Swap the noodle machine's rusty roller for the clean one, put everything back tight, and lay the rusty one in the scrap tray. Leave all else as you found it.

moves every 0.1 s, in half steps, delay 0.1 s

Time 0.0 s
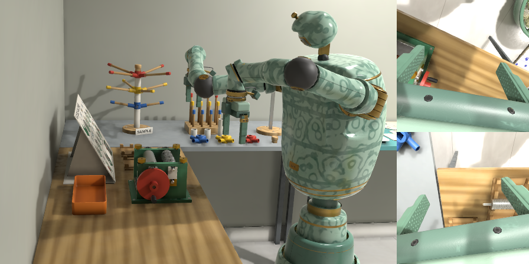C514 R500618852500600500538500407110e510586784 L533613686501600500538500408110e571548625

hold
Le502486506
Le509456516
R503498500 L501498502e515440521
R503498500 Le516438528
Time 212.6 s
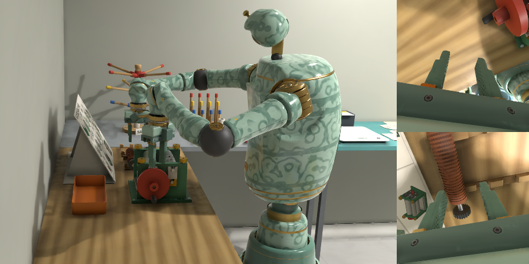C514 R442649795501600500598499519050e507585825 L473630659500600500557500582040e515592603

R479500523 L507496485
hold
hold
hold
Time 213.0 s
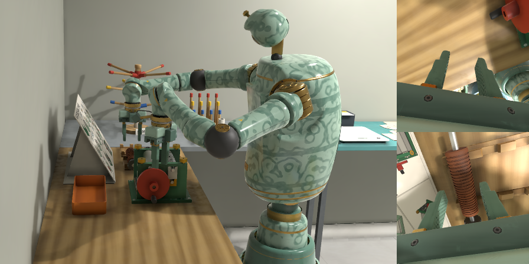C514 R437650801500600500598500519050e505586822 L474629655500600500552500585040e517592600

R502516489500502500500
R503536478
R503550470
R505554469500502500500
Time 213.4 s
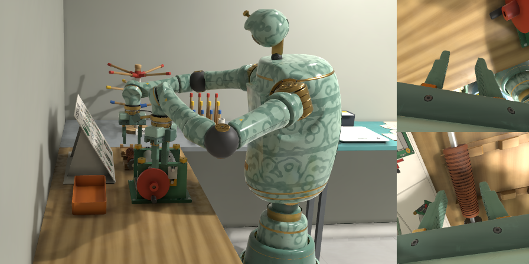C514 R437654799500600500598500518050e505588821 L474629655500600500552500585040e517592600

R505552479
R501546492 L503498500
R502536499
R502528499
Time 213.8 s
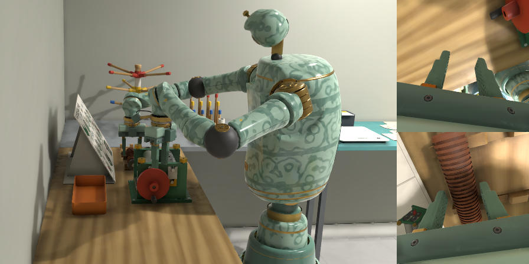C514 R438665794501600500599499517050e504593818 L474629656500600500552500585040e517592600

R500514500500500503500
hold
R501498502
hold
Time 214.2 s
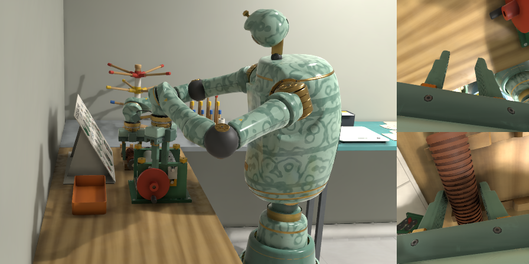C514 R438669794500600500599500517050e504595817 L474629656500600500552500585040e517592600

R500498500500500500478
hold
R500498500
hold
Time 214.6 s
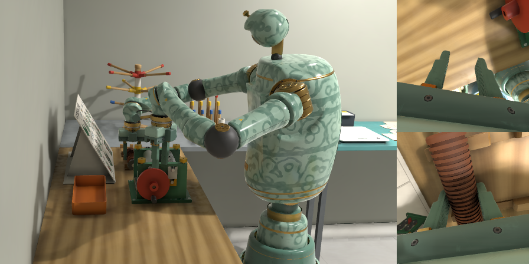C514 R438669794500600500599500517041e504595817 L474629656500600500552500585040e517592600

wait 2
R500482500
R500462497
R499442486500502500500
R499430468500506500500
R496430441500512500500
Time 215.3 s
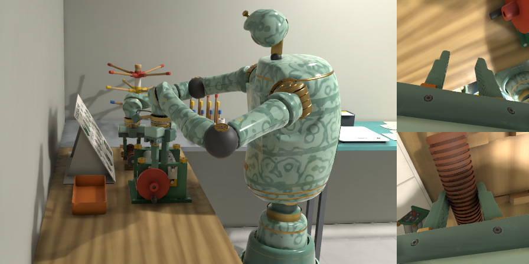C514 R438663794500600500599500516041e504592819 L474629656500600500552500585040e517592600

R493438413500518500500
R491446397500520500500
R491450393500520500500
R493450396497520500500
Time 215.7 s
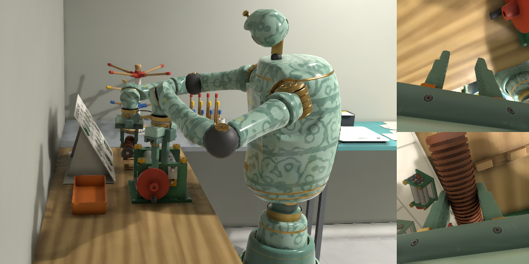C514 R436651777500600501600500504041e499588813 L474629656500600500552500585040e517592600

R492448402497520500500
R494454425500516500500
R496462448500510500500
R499476476
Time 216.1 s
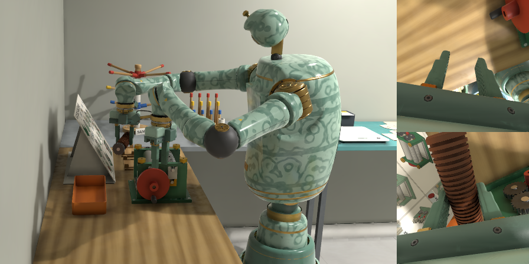C514 R434642757500600500599500490041e492584801 L474629656500600500552500585040e517592600

R502488493498502501500
R503494500
hold
hold
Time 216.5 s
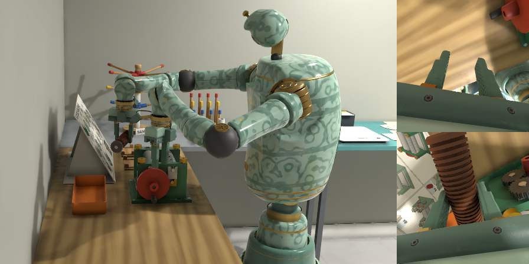C514 R434639754500600500599500488041e491583799 L474629656500600500553500585040e517592600

B502504506
B507510517
B511516528
B515522538
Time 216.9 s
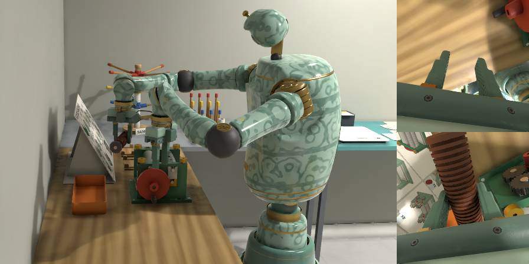C514 R432639750500600499599500490041e488583795 L475629652500600500551500586040e519592597

B517527545
B519530549
B519530550
B518529549
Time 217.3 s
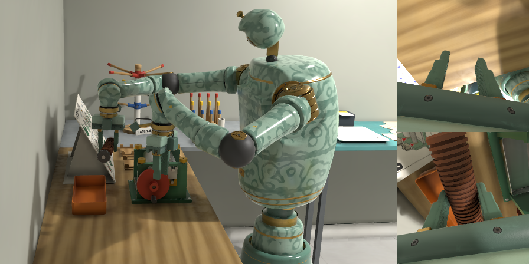C514 R423639718500600500600500502041e473583771 L477629627500600500539500592040e528592578

B516525543
B513520535
B510514525
B505508513
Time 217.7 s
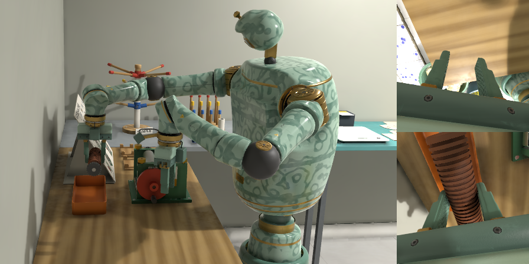C514 R418639685500600500599500515041e461583744 L483630601500600500527500596040e540592560

hold
hold
hold
hold
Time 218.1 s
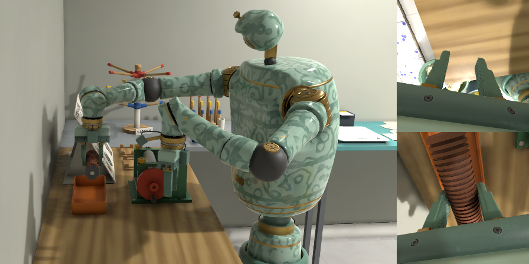C514 R417639680500600500598500517041e459583739 L485629597500600500525500597040e543592557

hold
hold
hold
R500502510
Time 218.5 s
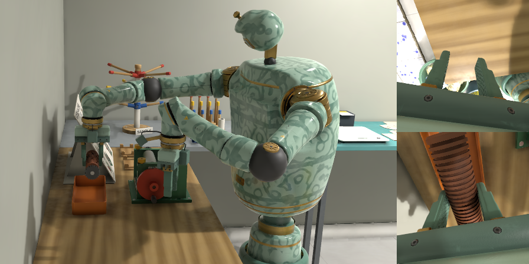C514 R417639680500600500598500517041e459583739 L485629597500600500525500597040e543592557

R496510518
R495518526
R494522532
R491530539
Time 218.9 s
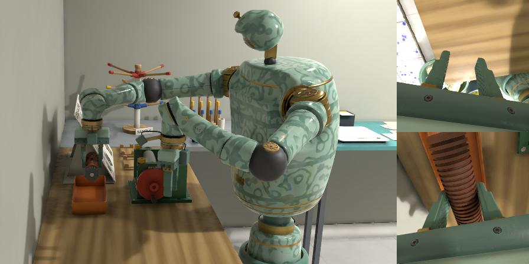C514 R416642683500600500598500517041e459585741 L485629597500600500525500597040e543592557

R489536546
R490530540
R495520531
R499506516
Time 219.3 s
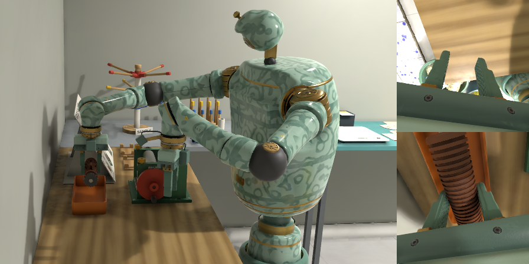C514 R414650692500600500598500517041e461589747 L485629597500600500525500597040e543592557

hold
hold
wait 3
R502492499
hold
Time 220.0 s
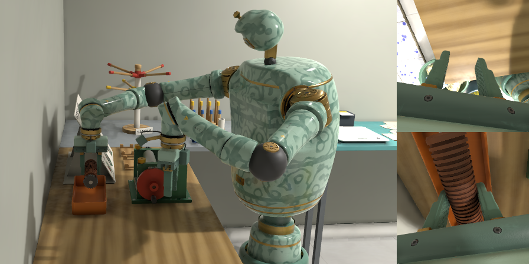C514 R414652693500600500598500517041e461590748 L485629597500600500525500597040e543592557

hold
hold
R501508502
R501524502
R500542503
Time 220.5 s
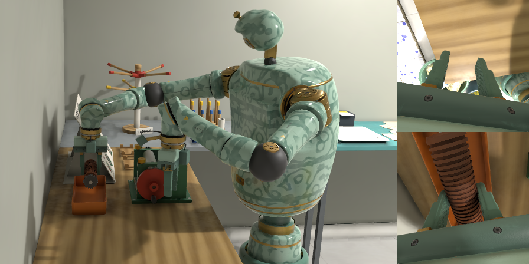C514 R414653693500600500598500517041e461590748 L485629597500600500525500597040e543592557

R500550503
R500556503
R500554503
R500540503
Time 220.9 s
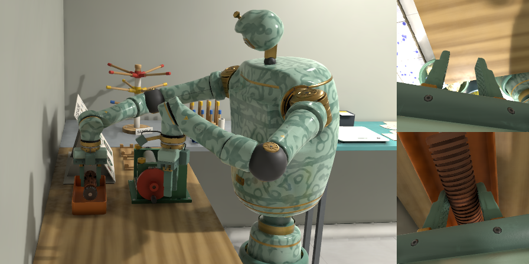C514 R413664694500600500598500517041e462596745 L485629597500600500525500597040e543592557

R500522500
R500510500
R501504502
hold
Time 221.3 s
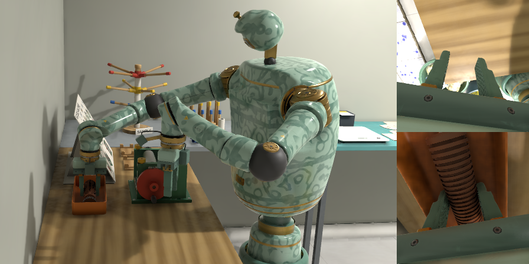C514 R413672694500600500598500518041e463600743 L485629597500600500525500597040e543592557

R503502500500500500510
R503500500500500500509
hold
hold
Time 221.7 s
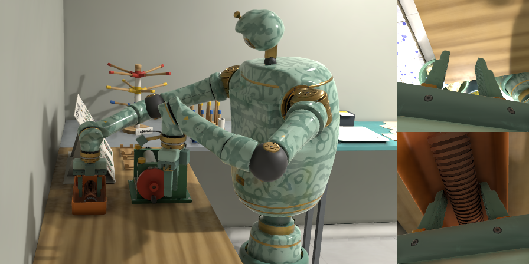C514 R413672694500600500598500518050e463600743 L485629597500600500525500597040e543592557

hold
hold
hold
hold
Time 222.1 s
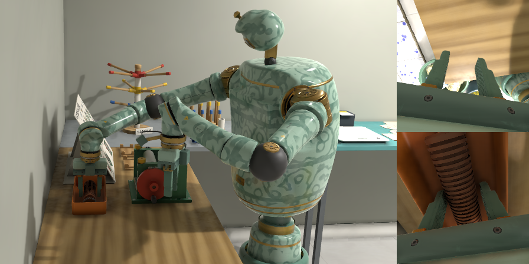C514 R413672694500600500598500518050e463600743 L485629597500600500525500597040e543592557

R500500500
hold
hold
hold
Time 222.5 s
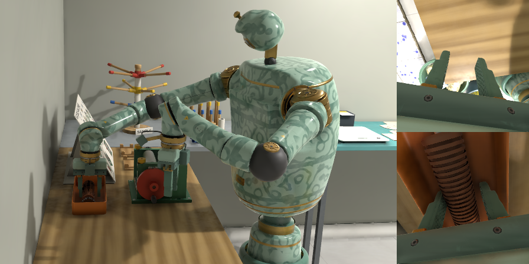C514 R413672694500600500598500517050e463600743 L485629597500600500525500597040e543592557

R501482502
R503462500
R506446501
R512440499
